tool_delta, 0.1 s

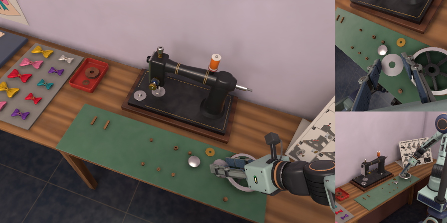R 207 656 241, -44 80 40, 86 26 44, 53. Base. Camera 750, 5 84 54, 100 -6 0

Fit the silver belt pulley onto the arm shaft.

R516524487507504517490
